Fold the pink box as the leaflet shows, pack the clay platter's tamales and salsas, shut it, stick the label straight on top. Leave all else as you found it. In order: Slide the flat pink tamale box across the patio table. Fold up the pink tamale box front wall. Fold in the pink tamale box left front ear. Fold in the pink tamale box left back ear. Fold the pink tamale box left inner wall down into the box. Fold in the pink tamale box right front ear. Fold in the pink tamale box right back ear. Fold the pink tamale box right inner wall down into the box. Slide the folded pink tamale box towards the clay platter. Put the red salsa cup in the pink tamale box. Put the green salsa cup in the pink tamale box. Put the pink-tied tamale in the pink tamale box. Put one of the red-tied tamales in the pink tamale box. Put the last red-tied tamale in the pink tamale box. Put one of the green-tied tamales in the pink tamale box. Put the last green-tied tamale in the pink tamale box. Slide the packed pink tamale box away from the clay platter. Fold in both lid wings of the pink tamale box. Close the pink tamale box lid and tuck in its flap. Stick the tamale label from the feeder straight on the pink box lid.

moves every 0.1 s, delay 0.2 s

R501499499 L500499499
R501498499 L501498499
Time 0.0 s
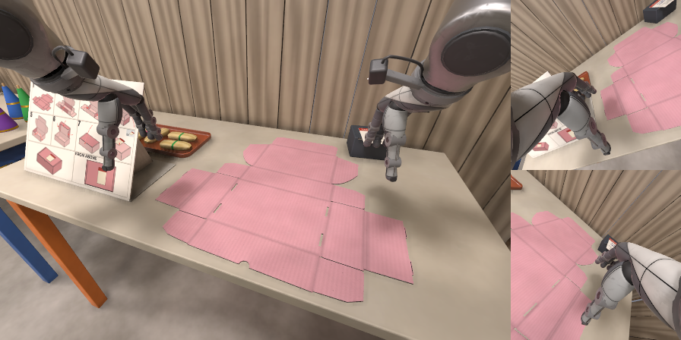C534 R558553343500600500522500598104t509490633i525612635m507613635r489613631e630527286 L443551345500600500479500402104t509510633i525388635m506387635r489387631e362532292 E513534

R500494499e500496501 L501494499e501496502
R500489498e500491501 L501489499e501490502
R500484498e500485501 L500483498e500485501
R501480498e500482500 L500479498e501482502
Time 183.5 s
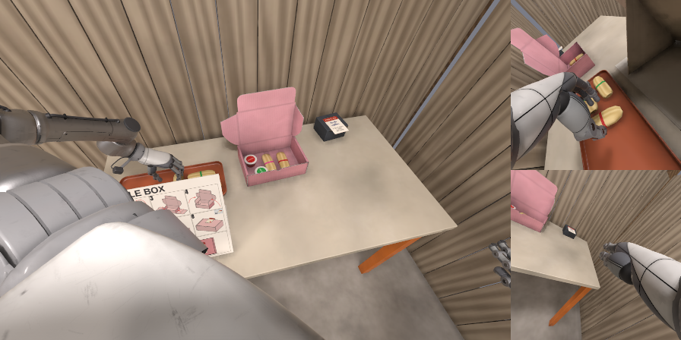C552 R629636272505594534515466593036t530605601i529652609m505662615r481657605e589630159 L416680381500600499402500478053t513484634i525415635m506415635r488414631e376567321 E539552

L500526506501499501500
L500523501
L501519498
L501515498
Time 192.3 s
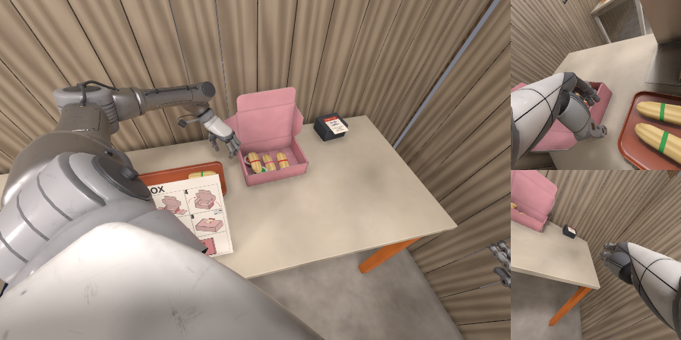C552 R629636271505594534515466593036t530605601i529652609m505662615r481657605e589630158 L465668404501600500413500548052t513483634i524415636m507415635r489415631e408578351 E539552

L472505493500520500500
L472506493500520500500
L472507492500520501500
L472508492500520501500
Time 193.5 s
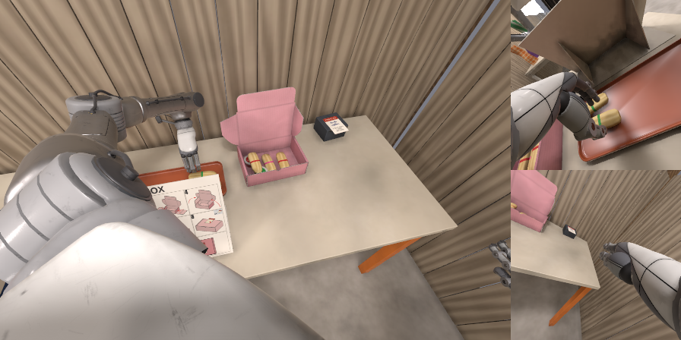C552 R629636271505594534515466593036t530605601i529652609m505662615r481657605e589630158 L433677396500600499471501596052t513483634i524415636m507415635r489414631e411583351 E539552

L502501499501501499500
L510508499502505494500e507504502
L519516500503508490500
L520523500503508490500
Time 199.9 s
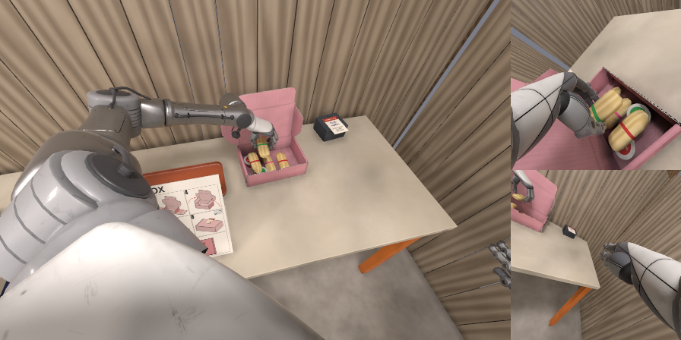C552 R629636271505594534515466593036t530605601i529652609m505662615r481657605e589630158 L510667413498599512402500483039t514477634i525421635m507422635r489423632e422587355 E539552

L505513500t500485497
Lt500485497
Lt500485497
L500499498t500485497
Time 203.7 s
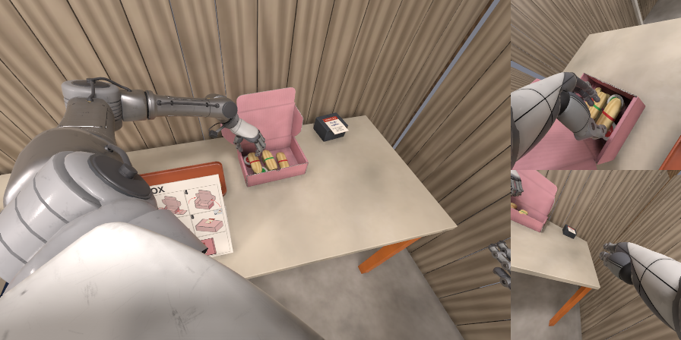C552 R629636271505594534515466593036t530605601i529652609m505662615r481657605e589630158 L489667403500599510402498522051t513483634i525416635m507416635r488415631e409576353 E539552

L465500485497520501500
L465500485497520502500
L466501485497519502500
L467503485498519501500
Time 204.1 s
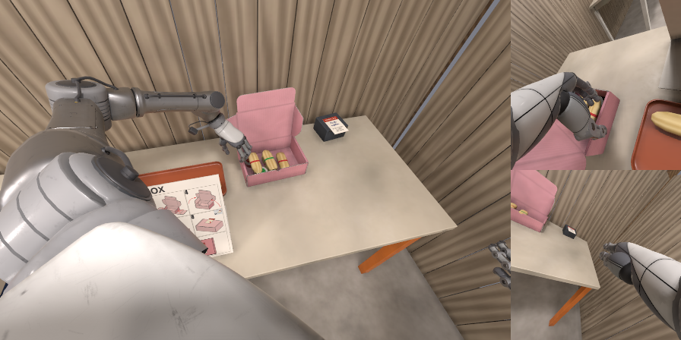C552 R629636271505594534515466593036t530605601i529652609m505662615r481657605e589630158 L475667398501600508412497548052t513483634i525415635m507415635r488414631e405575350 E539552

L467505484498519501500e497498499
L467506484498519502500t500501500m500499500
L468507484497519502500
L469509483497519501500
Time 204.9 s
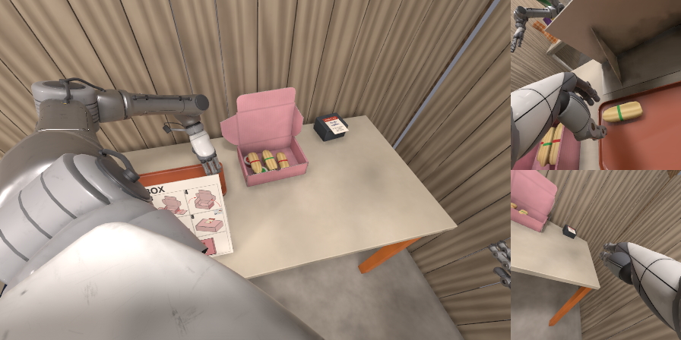C552 R629636271505594534515466593036t530605601i529652609m505662615r481657605e589630158 L449673385501600502451499587053t513484634i525415635m507414635r488414631e401574347 E539552

L483508489499511501500
L493503495
L499500498500501501500
L500499498
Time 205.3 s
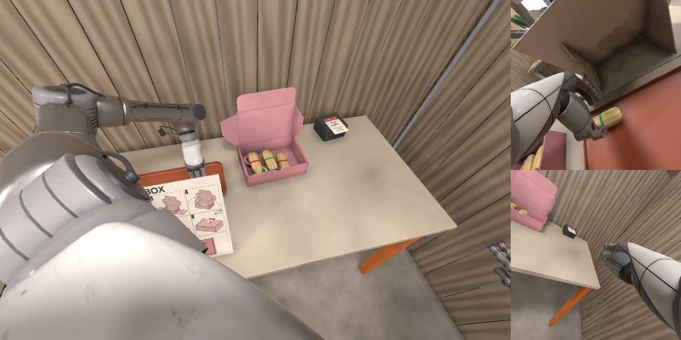C552 R629636272505594534515466593036t530605601i529652609m505662615r481657605e589630158 L442677381500600500466500594053t513484634i525415635m507414635r488414631e401576346 E539552

L502500498
L510510499500502500500
L518521500500504500500
L518527500e522524507
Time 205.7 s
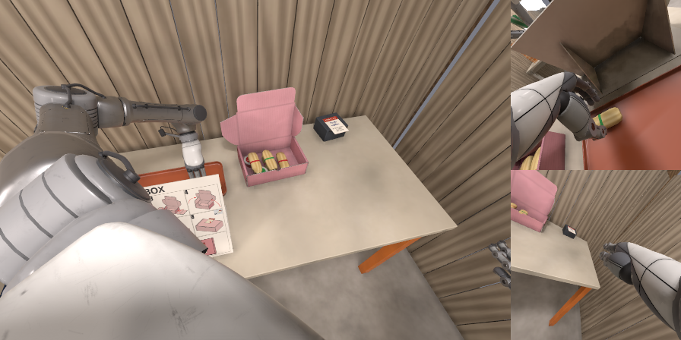C552 R629636272505594534515466593036t530605601i529652609m505662615r481657605e589630158 L443679381500600500467500594053t513484634i525415635m507414635r488414631e402577347 E539552

L511527500500502500500
L504525500
L501522498
L500518498
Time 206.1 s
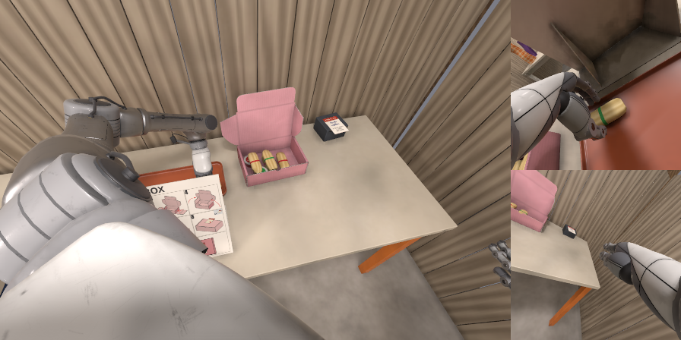C552 R629636271505594534515466593036t530605601i529652609m505662615r481657605e589630158 L448690381500600499470501596053t513484634i525415635m507414635r488414631e409587348 E539552

L500513498
L500507499
hold
hold
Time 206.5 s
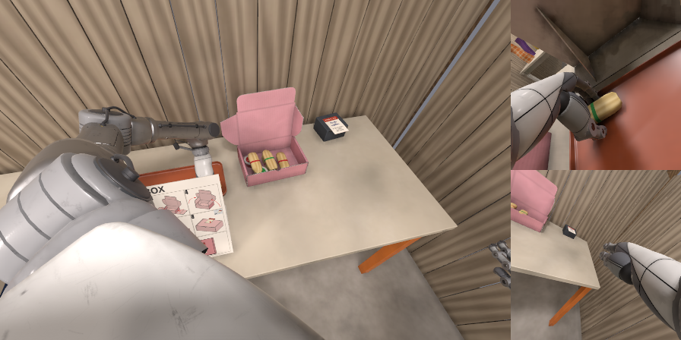C552 R629636271505594534515466593036t530605601i529652609m505662615r481657605e589630158 L448696381500600499470501596054t513484634i525415635m507414635r488414631e413592348 E539552

Lt500498500i500502500m500502500r500502500
Lt501495500i500505500m500505500r500505500
Lt501491500i500509500m500509500r500509500
Lt502490500i500511500m500511500r500510500
Lt500497500i500504500m500504500r500505500
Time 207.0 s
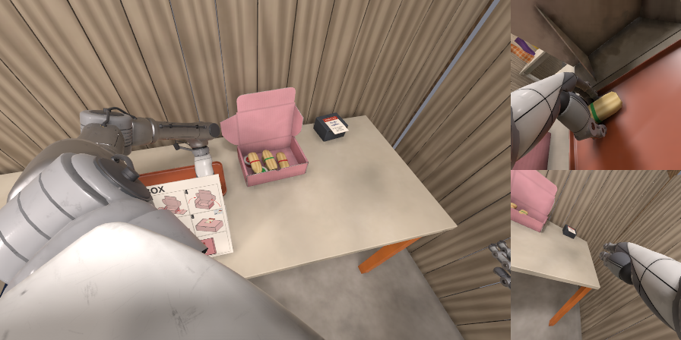C552 R629636272505594534515466593036t530605601i529652609m505662615r481657605e589630158 L448696381500600499470501596042t514479634i525421635m507421635r488421631e413592348 E539552

Lt500495499m500499499r500501500
Lt501488498i499503499m499500499r500502499
Lt501485497i499505499m499502499
L500498499t501486497i499506498
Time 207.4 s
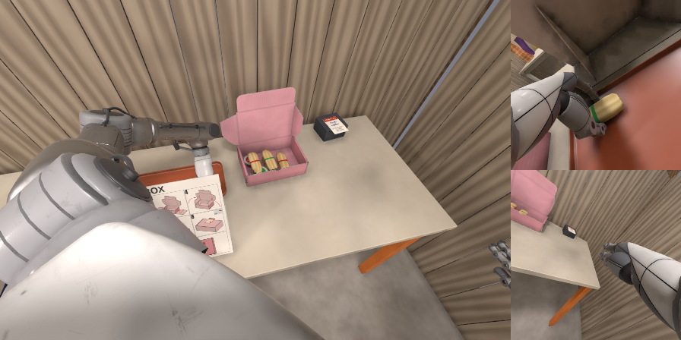C552 R629636272505594534515466593036t530605601i529652609m505662615r481657605e589630158 L448696381500600500470500596041t514478634i525422636m507421635r488422632e412592348 E539552

L500493499t501485497i499509498m500505499r500502500
L500485499t501486497
L500473499t501486497
L500464499t500486497
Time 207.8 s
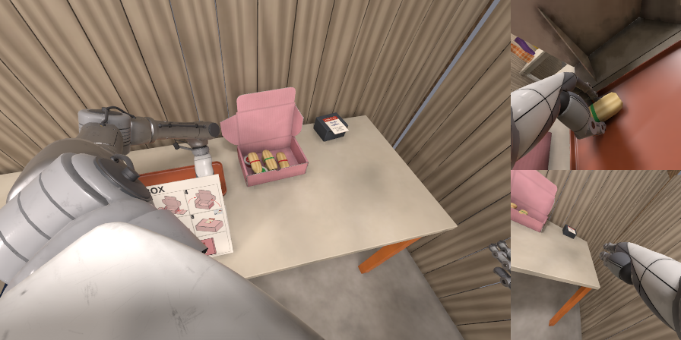C552 R629636271505594534515466593036t530605601i529652609m505662615r481657605e589630158 L448694381500600500470500596039t514477634i525422635m506422635r488422632e411590348 E539552

L500460499t500485497r500503499
L500463499t500485497
L500476499t500485497
L500490499t500485497
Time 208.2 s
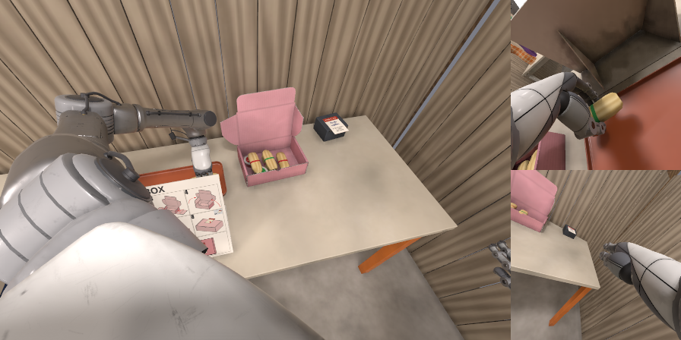C552 R629636271505594534515466593036t531605601i529652609m505662615r481657605e589630158 L448679381500600500470500596039t514477634i524422635m506422635r488422631e405579348 E539552

Lt500485497
Lt500485497
Lt500485497
Lt500485497
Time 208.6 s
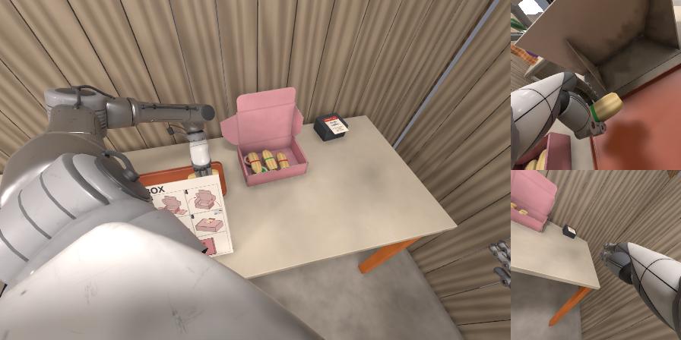C552 R629636271505594534515466593036t530605601i529652609m505662615r481657605e589630158 L448677381500600500470501596039t514477634i524422635m506422635r488422631e404578348 E539552

L507495502500496500500t500485497e504497504
L518489510500489500500t500485497
L527483517500483500500t499485497
L530483519500481500500t499485497
L531484518501481500500t499485497
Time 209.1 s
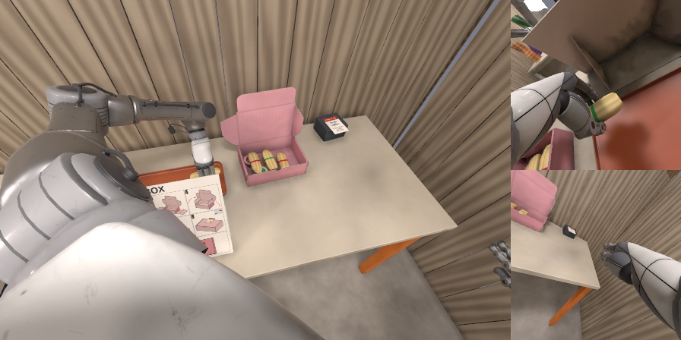C552 R629636272505594534515466593036t530605601i529652609m505662615r481657605e589630158 L454673385500600499458501591039t514477634i524422635m506422635r488422631e406577350 E539552

L532487517501481500500t499485497
L532489516500481500500t499485497
L533492515500481499500t499485497i500508499
L535494514501481499500t499485497
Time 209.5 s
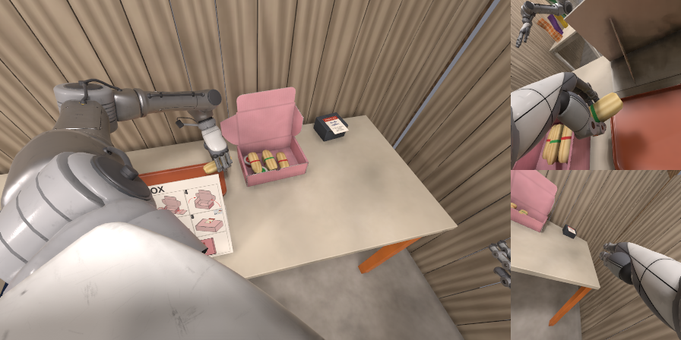C552 R629636271505594534515466593036t530605601i529652609m505662615r481657605e589630158 L466669392500600500437500578039t514477634i524422635m506422635r488422631e410578352 E539552

L535496514501481500500t499485497e513503506
L536496513501482500500t499485497m500504499e515503507
L537498512501482500500t499485497e515505506
L537498512501481499500t499485497e514506505
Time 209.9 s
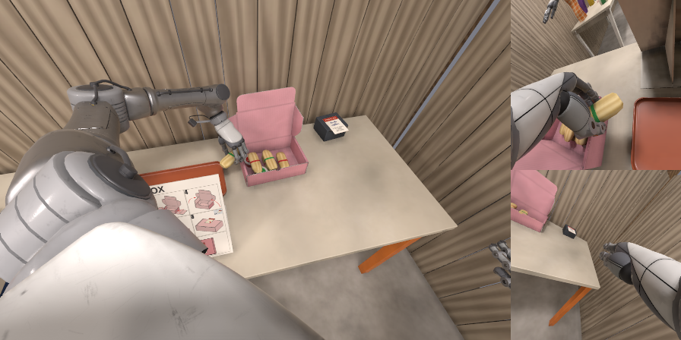C552 R629636271505594534515466593036t531605601i529652609m505662615r481657605e589630158 L480667399500600499419500558039t514477634i525422636m506422635r488422631e415579355 E539552

L537498512501481499500t498485497e514505505
L536498513501481500500t498485497
L536499513501481500500t498485497
L536499512501481499500t498485497
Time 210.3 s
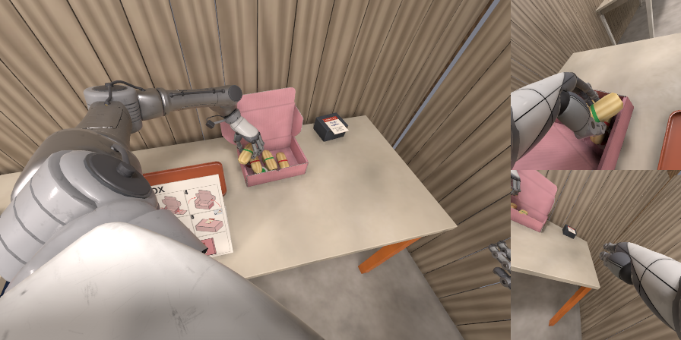C552 R629636271505594534515466593036t530605601i529652609m505662615r481657605e589630158 L497667405500600499405500531039t514477634i525422636m506422635r488422631e422581357 E539552

L537498512501481499500t498485497
L537499512501481500500t498485497
L537499513501481500500t498485497
L536500512502482500500t498485497
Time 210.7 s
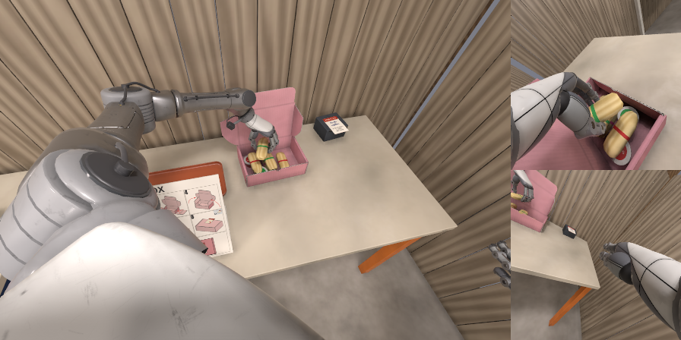C552 R629636271505594534515466593036t530605601i529652609m505662615r481657605e589630158 L510667410500600499400500507039t514477634i525422636m506422635r488422631e429584359 E539552

L537500512502482500500t498485497e526504506
L532507511502484500500t498485497
L523519507501488499500t498485497
L513523503501493499500t498485497
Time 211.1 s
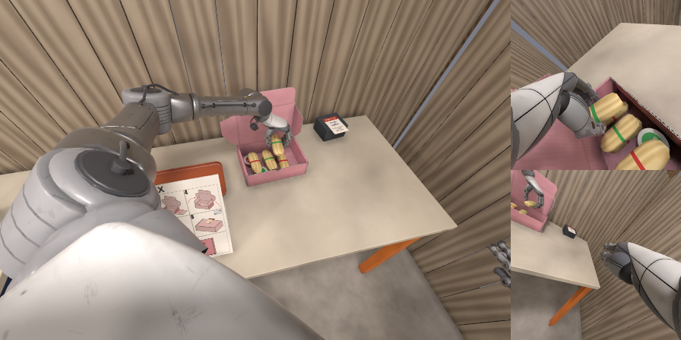C552 R628636271505594534515466593036t530605601i529652609m505662615r481657605e588630158 L526667416500600499402499481039t514477634i525422636m506422635r488422631e439586362 E539552

Lt498485497
L500503499t498485497
Lt498485497
L499499498501500500500t497485497
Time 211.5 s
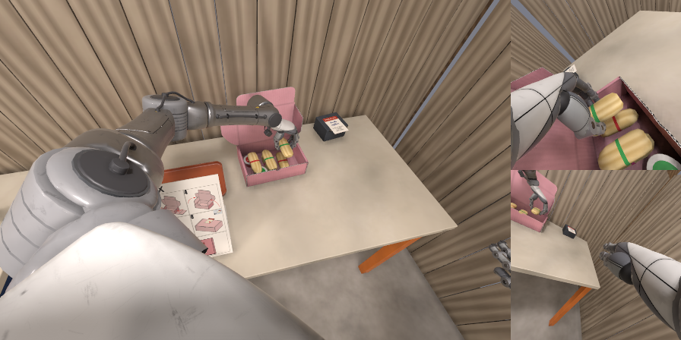C552 R628636271505594534515466593036t530605601i529652609m505662615r481657605e588630158 L530674418500600499404500473039t514477634i525422636m506422635r488422631e444590361 E539552

L499499499t497485497
Lt497485497
Lt497485497
Lt497485497
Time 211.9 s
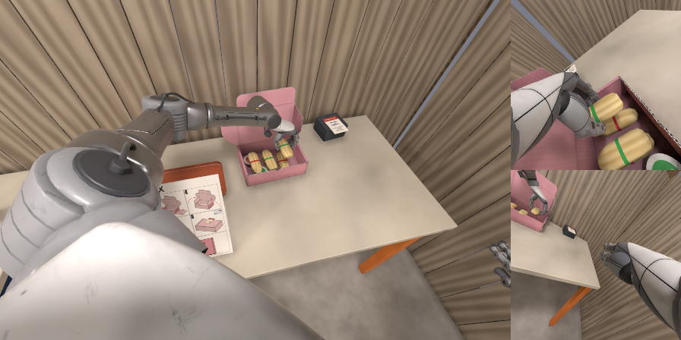C552 R628636271505594534515466593036t530605601i529652609m505662615r481657605e588630158 L530674418500600500404500472039t514477634i525422636m506422635r488422631e443590361 E539552

L499499499t497485497
Lt497485497
Lt497485497
Lt497485497
Lt497485497
L500500499t497485497m500503500
L499512499t497485497
L499525500t497485497
L499530499t497485497
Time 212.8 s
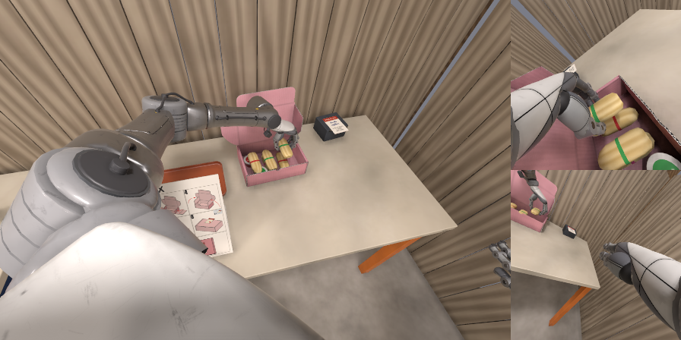C552 R628636271505594534515466593036t530605601i529652609m505662615r481657605e588630158 L530676418501600500404500473039t514477634i525422636m506422636r488422631e445591360 E539552

L500525499t497485497
L500519499t496486497
L500514499t497489498i499506499r501502500
L499508499t499496500i500502500m500501500r500501500
